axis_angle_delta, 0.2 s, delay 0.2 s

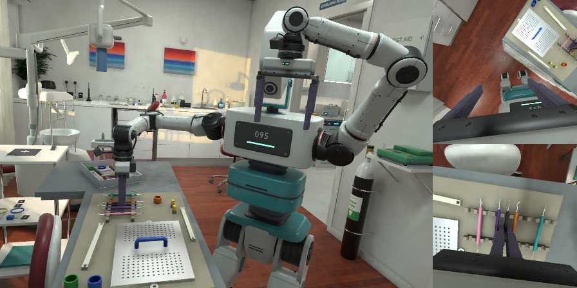R 365 -419 27, 0 0 -100, -70 -71 0, 7. L 287 103 400, 0 0 -100, 0 -100 0, 128. Base. Camera 1075 347 497, -85 -48 -21, -50 86 9

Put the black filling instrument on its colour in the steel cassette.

right position: -0.5 -0.7 3.4; rotation: -0.15 0.08 0.99 0.5; gripper: 0.0
base: 0.0 0.0 0.0
